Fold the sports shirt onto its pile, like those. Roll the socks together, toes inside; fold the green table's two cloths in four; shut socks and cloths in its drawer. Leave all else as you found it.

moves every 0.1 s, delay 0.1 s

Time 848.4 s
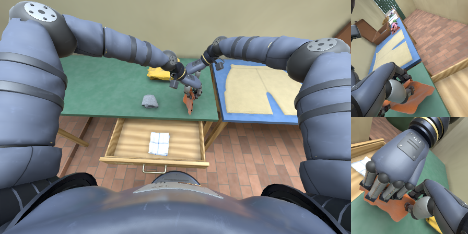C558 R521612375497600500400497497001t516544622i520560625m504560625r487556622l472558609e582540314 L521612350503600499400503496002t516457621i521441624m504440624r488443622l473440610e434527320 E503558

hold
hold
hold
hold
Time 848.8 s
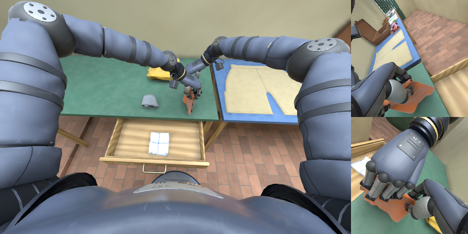C558 R521612375497600500400497497001t516544622i520560625m504560625r487556622l472558609e582540314 L521612350503600499400503496002t516457621i521441624m504440624r488443622l473440610e433527320 E503558

hold
hold
hold
hold
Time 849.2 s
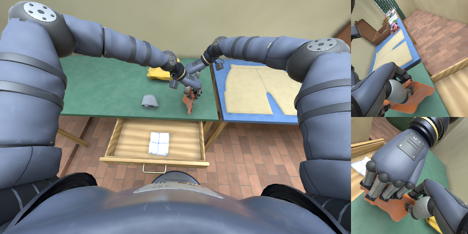C558 R521612375497600500400497497001t516544622i520560625m504560625r487556622l472558609e582540314 L521612350503600499400503496002t516457621i521441624m504440624r488443622l473440610e433527320 E503558

hold
R505500491 L505500491500501499500
R511500483500500499500 L510500483500501498500
R514500479 L513500478
R514500478500500499500 L514500478501500498500
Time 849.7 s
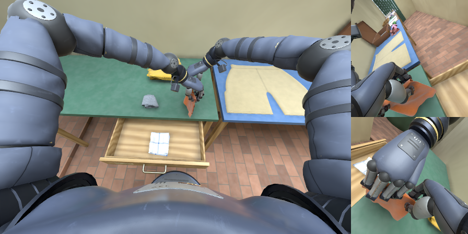C558 R524612370498600500400498497001t516544622i520560625m504560625r487556622l472558609e586538312 L524612345505600499400505497002t516457621i521441624m504440624r488443622l473440610e434527320 E503558

R513500478500500498500 L513500478
R512500479500501498500 L512501479500500498500
R512501480500501498500l500499500 L512501479500501497500
R513501479 L512501479
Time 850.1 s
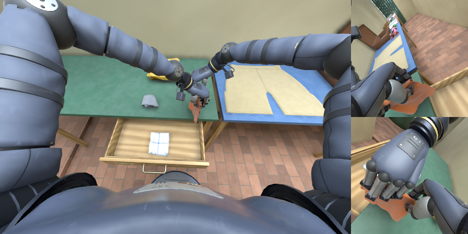C558 R530613361500600500400500498001t516544622i520559625m504560625r487556622l472558609e595533307 L530613336508600500400508497002t516457621i521440624m504440624r488443622l473440610e439522319 E503558

R513500479500500498500 L513501479500500498500
R513500479e517495488 L513500479500500498500
R513501479499500498500e518498487 L512500479500500498500
R513501479e519500486 L512501480500500498500
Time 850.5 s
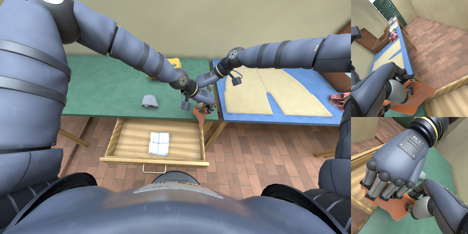C558 R535613352503600500400503498001t516544622i520559625m504560625r487556622l472557609e602530302 L535613328511599500401511498002t516457621i521440624m504440624r488443622l473440610e444519318 E503558

R513500479500500498500e519502486 L513501479500501498500
R513501480 L513501479500501498500
R513504480500500498500e516503487 L513504480500500497500
R512508480e516506487 L512508480500500497500
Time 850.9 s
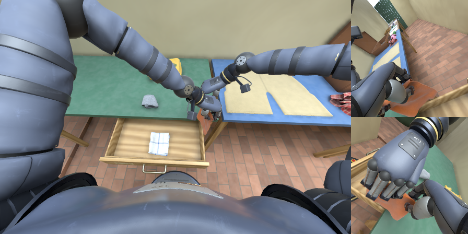C558 R541613343505600500400505498001t516544622i520559625m504560625r487556622l472557609e610530296 L541613319514599500401514498002t516457621i521440624m504440624r488443622l473440610e451516317 E503558

R512509481499500499500e517510486 L512509481500500497500
R513509482499500498500e516510486 L512509481500500497500
R513509481e515508486 L513509481500500497500e516507500
R512509481500500499500e515508485 L513509481500500497500e514510501
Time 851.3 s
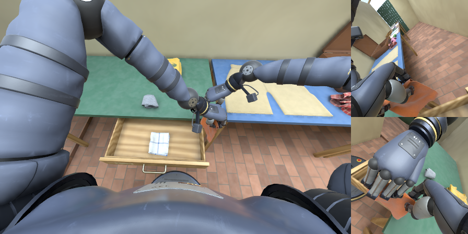C558 R547617335508600500400508498001t516544622i520559625m504560625r487556622l472557609e617533290 L546617310518598500402518498002t516457621i521440624m504440624r488443622l473440610e459516315 E503558

R512510481500500499500e515510484 L512509480500500497500e513511501
R513510481500500498500e514509484 L512509480500500497500e513512501
R513509481e513508484 L512509481500500497500e512513502
R512509482500500498500e512510484 L511510483e510516503
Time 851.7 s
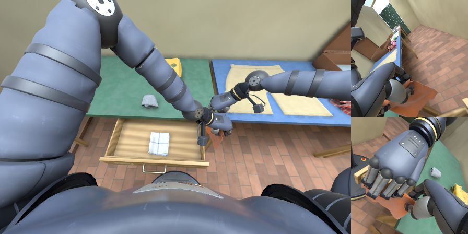C558 R552621327510600500400510498001t516544622i520559625m504560625r487556622l472557609e624537284 L552621302523597500403523498002t516457621i521440624m504440624r488443622l473440610e465520316 E503558

R508515488 L508515488500500498500
R503520495500500499500 L504520494e501527507
R501523499 L501523498e496528508
R500522499500500498500e498512505 L500523499e495530507
